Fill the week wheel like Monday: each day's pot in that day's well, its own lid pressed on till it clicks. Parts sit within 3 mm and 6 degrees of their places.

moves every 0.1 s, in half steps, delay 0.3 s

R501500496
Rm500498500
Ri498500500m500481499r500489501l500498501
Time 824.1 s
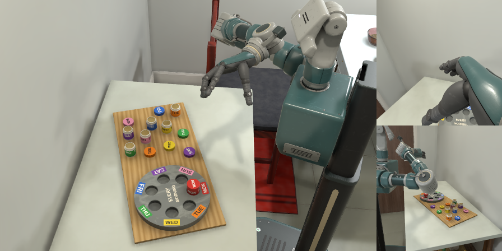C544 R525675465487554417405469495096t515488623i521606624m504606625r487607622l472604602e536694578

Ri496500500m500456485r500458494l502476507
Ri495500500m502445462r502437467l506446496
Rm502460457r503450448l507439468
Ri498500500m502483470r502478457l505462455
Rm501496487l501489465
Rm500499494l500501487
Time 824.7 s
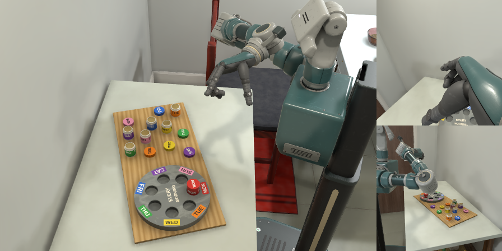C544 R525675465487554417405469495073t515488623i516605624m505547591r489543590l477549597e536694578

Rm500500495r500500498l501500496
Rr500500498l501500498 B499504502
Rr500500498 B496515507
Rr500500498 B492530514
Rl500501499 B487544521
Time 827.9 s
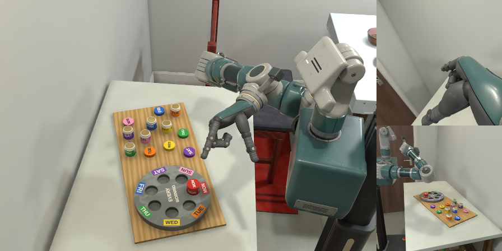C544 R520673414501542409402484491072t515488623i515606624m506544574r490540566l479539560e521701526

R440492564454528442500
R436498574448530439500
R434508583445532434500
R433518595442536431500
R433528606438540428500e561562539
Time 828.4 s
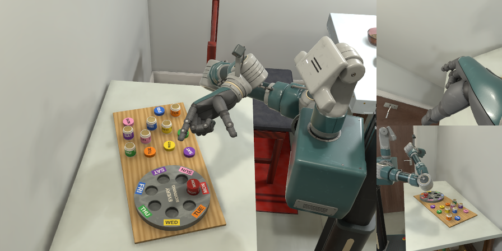C544 R505669428491507401405531511072t515488623i515606624m506544574r490540566l479539560e528715533

R437540615435542426500
R441550622433544425500
R450562628431546425500
R460574630431550425500
R474582632431552427500
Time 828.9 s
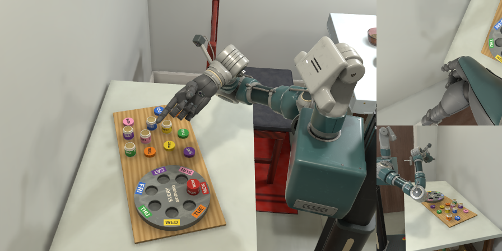C544 R487675457451472417447585502072t515488623i515606624m506544574r490540566l479539560e544732542

R487586630430554429500e594536528
R500590627430556431500e597526526
R513590622431556433500e595518524
R527588615435558436500e590512521
R537582607438558439500e586504518
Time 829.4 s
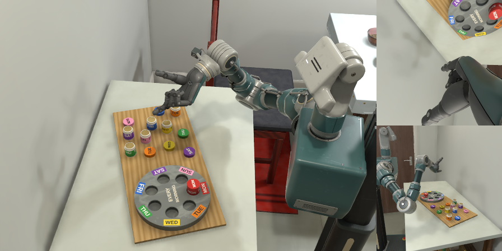C544 R478696494407483468499589455072t515488623i515606624m506544574r490540566l479539560e567742548

R544576596439558443500e584496517
R550568587442558448500e581490514
R554558578448558451500e573484513
R554548568453556454500e567478513
R553540557456552457500e558472513
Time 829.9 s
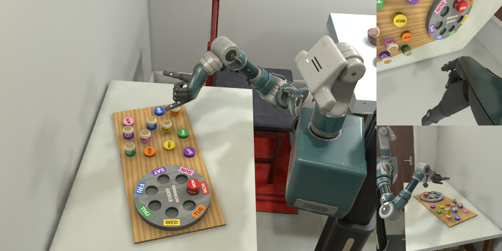C544 R487720525406532515501547412072t515488623i515606624m506544574r490540566l479539560e589743553

R550532548459550462500e553472510
R548524540462546467500e547472509
R544518533468542470500e541472507
R537512527471540473500e533474508
R532508522476536478500e528478504
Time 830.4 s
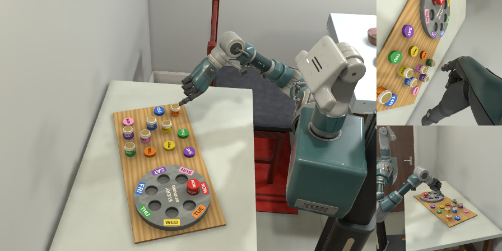C544 R502733542438572531468513406072t515488623i515606624m506544574r490540566l479539560e604736555

R527506516480530481500e523478505
R522502513483524484500e519480504
R517500508487520487500e514484503
R513500505490516491500e510490500
R510500502495510495500
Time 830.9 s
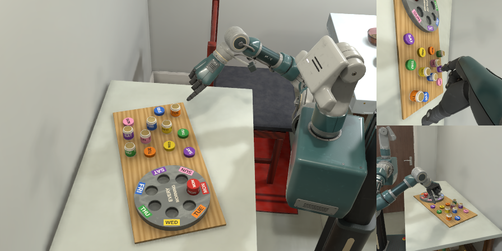C544 R511736549465589527441501419072t515488623i515606624m506544574r490540566l479539560e611730557

R506500501498504498500
R502498498
R500498498500500500500
hold
hold
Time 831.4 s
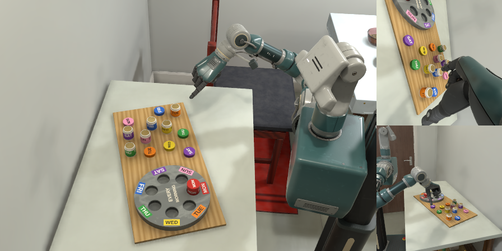C544 R514737550473593525434500425072t515488623i515606624m506544574r490540566l479539560e612728557

hold
R501498496
R501496494
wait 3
R492508500t500505501i500496501
R479516503t500510502i500490502
R465528508t500511501i500489501
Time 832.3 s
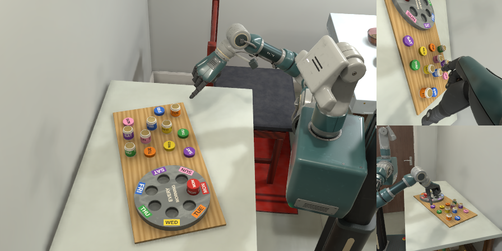C544 R514737550473593524434500425071t515488623i515605624m506544574r490540566l479539560e612728557

R457534509t500513500i500487500
R452540512t500510500i500489500
R448540511t500511500i500488500
R446542512500498502500t500505500i500495500r500500499l500500499
R446542512t501517499i501484499m500500498r500500497l500500498
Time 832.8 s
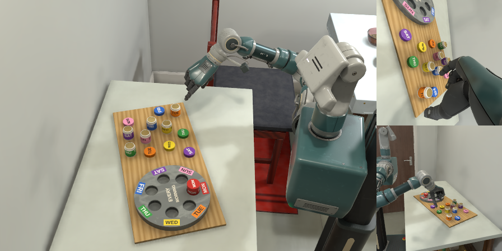C544 R505744552473593525434501425046t515504625i515588625m506544574r490540566l479539560e609723560

R453540510t500502500i500498500m500500501r500500499l501500500
R459532507t500502500i500497500m500500501r500500501
R468524505t499496500i499506500m500500501l500500501
R476518505
R487508501
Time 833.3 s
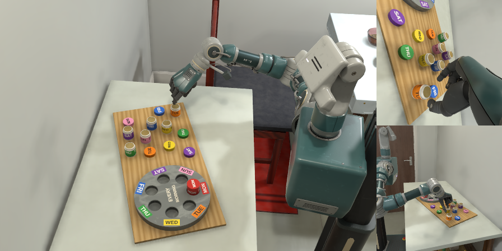C544 R492755556473593524434500425030t516515625i516577625m506544574r490540565l479539559e597730559

hold
hold
hold
R506516499
R510532502
R510538502
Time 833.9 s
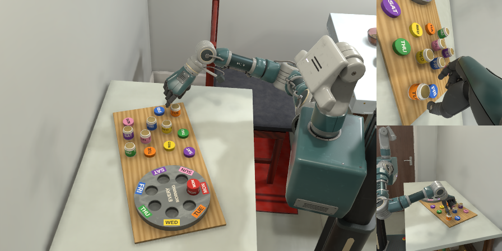C544 R489758557472593524434500425034t515513624i515580625m506544574r490540566l478539560e594732558

R504534499t500504500i500497500
R500530498t500510500i500492500
R500522498t500513500i500488500
R501512496t500511500i500489500
Rt500503499i500496499m500500499r500500499l501500499
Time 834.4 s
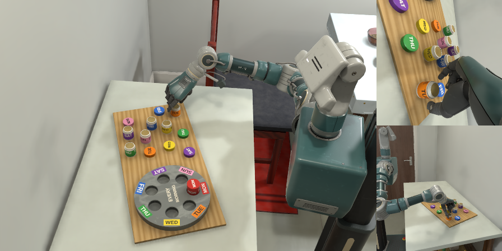C544 R490766558472593524434500425031t515515624i515579625m506544574r490540566l478539560e596734557

R501500496t501506498i501493498m500500497r500500497l501500497
Rm500500497
Rt502509499i501492499m500500497r500500497l501500497
Rm500500497r500500497l501500497
R502496498m500500497
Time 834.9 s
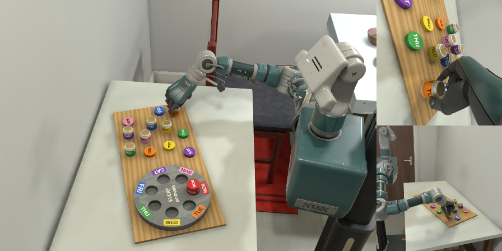C544 R490768558472593524434500425020t514523624i515571625m506544572r490540564l479539557e596735557

R503480497m500500497r500500497l500500498
R502460492500498500500
R503438476502492500500t500508498m500500497r500501497l500500498
R508430457502484500500
R510438428500476500500m500500497r500501498l500501498
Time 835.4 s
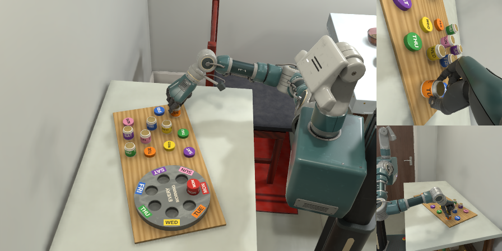C544 R490764557472593524434500425019t516523625i515571625m506544567r490540560l479539554e596733558

R513456407500468500500e480506497
R514476394500462500500
R514486392500460500500m500501499r499501499l500501499
R513494390500460500500
R513498390500462500500
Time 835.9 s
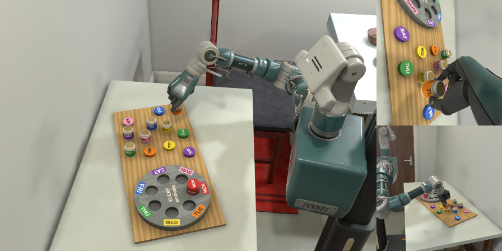C544 R492751536467593516457500410019t515523624i515571625m506544564r490541557l479540552e592732558

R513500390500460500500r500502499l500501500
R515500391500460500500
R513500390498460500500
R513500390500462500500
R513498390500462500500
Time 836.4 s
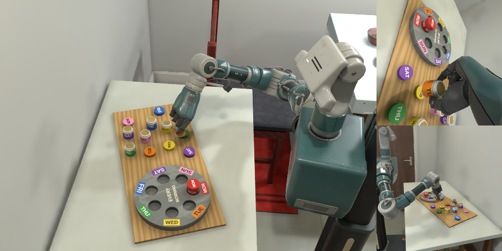C544 R495751510463593505487501401020t515523624i515571625m506545563r490543556l478542551e581738555

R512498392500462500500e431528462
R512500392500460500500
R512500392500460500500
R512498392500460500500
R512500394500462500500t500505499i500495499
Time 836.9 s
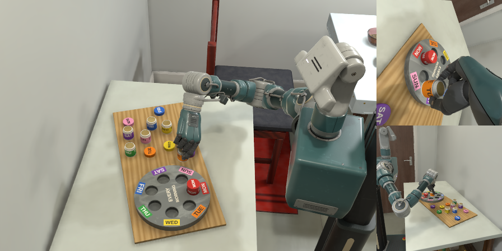C544 R497751481464593492522500403020t515523624i515571625m506545563r490543556l478542551e563744546

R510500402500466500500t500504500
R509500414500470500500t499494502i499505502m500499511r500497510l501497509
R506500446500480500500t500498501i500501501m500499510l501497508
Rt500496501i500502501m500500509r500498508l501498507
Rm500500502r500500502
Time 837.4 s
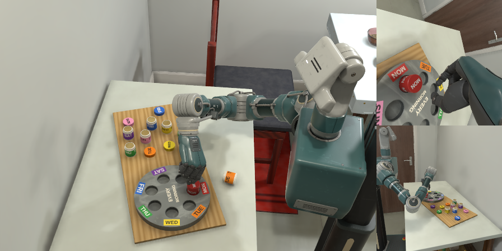C544 R500751453468593480554501416010t515530624i515566625m506543569r490541561l478540556e545747532

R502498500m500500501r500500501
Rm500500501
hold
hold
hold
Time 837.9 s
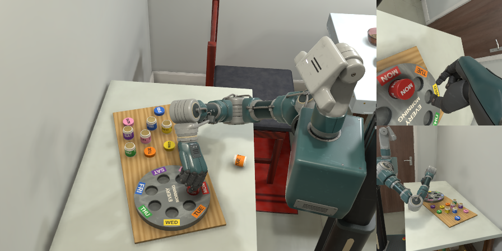C544 R500751452469593480555500417011t515528624i516566625m506543574r490540566l479539560e544747530

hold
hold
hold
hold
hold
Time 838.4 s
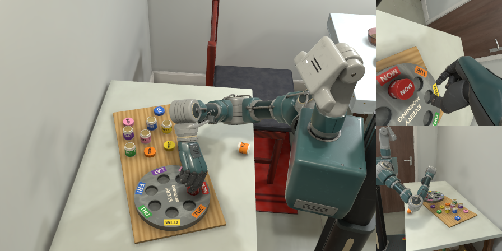C544 R500751452469593480555500417011t515528624i516566625m506543574r490540566l479539560e544747530

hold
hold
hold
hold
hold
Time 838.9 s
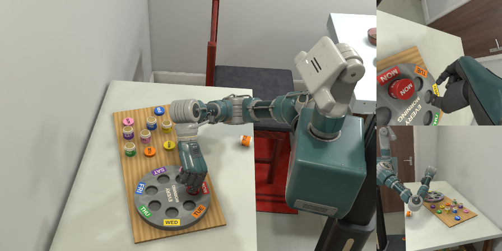C544 R500751452469593480555500417011t515528624i516566625m506543574r490540566l479539560e544747530

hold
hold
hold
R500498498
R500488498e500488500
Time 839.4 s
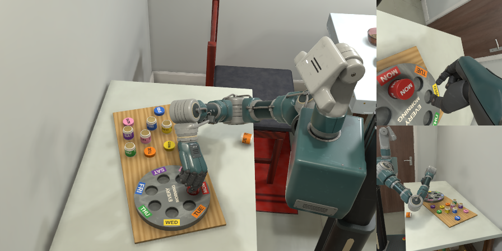C544 R500751452469593480555500417011t515528624i516566625m506543574r490540566l479539560e544747530

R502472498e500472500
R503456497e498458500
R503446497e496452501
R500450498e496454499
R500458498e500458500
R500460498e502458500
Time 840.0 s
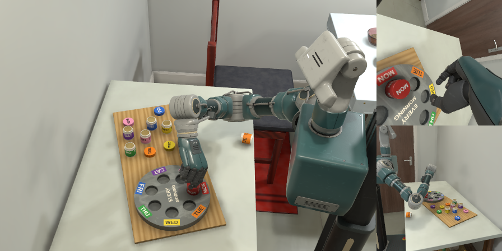C544 R500744452469593480555500417011t515528624i516566625m506543574r490540566l479539560e543739530

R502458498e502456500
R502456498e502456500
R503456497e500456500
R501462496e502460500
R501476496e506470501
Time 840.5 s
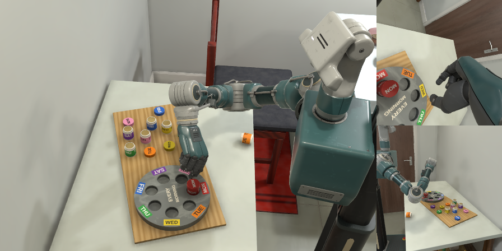C544 R500732452469593480555500417011t515528624i516566625m506543574r490540566l479539560e543728530

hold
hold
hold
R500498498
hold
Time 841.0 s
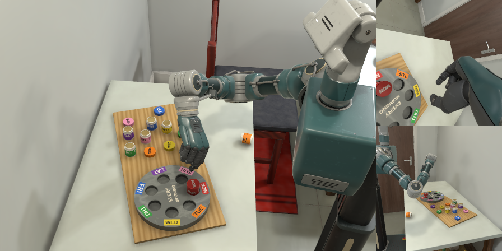C544 R500726452469593480555500417011t515528624i516566625m506543574r490540566l479539560e544722530

R504500501501502496500t500495500i500506500
R509500512502510484500t500489500i500511500
R515502524503516476500t500486500i499513500
R523504536504518472500t500490500
R530508548504518472500
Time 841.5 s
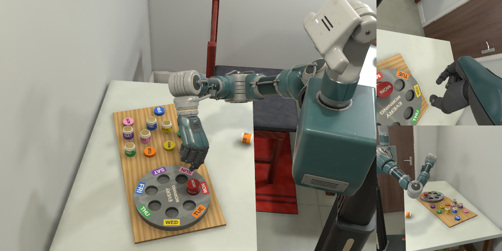C544 R501726454475595481551497414023t515521624i516574625m506543574r490540566l479539560e544722531

R535510555504518472500
R538512560504516472500
R540514560505516470500
R538514560503518470500
R538516560502518472500
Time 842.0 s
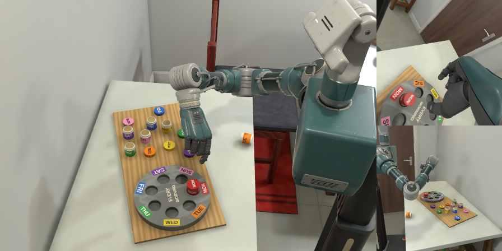C544 R509729466494599486537490408033t515513624i515580625m506543574r490540566l479539560e553720539

R537518562504516472500e559494530
R537520562504516472500
R536520559505518470500
R536522559505518470500
R536524559504516472500
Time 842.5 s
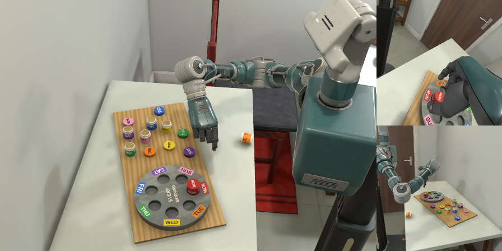C544 R520733483518598488519484403033t515513624i515580625m506543574r490540566l479539560e568719548

R536528557504516472500
R536530557504518472500
R536532557504518472500
R534534557504516472500
R532538557504516472500
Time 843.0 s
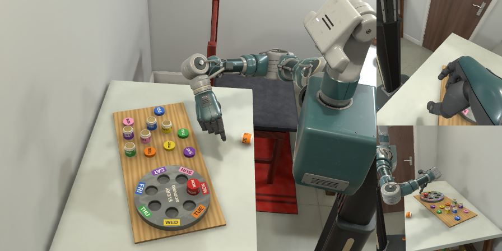C544 R530740499540590486499485401033t515513624i515580625m506543574r490540566l479539560e582714554

R533540555502518472500
R531542552504518472500
R528544547504516472500
R523544542504516472500
R521542535504516472500
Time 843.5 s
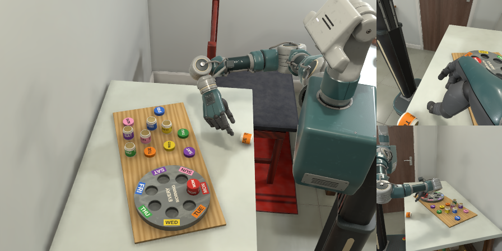C544 R540751515561577480479491403033t515513624i515580625m506543574r490540566l479539560e592709557

R518540531504516472500
R515534524503514478500
R512526517503508488500
R508518508
R505508503
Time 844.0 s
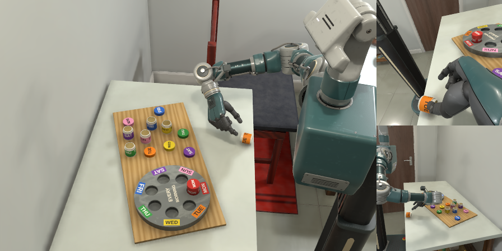C544 R545760524573563472465499406033t515513624i515580625m506543574r490540566l479539560e594710557

hold
R500498498
hold
hold
R509510498500498500500
R515524497500496500500
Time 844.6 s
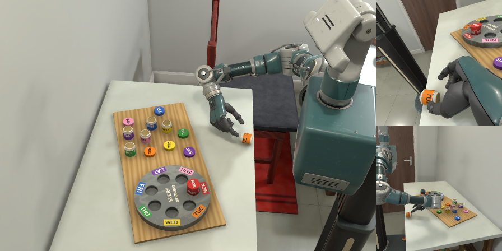C544 R546762525573562472464500407033t515513624i515580625m506543574r490540566l479539560e594711557

R518532494500494500500
R518530492500494500500
R518528492500496500500
R516526493t500504500i500497500
R512520494t500510500i500491500
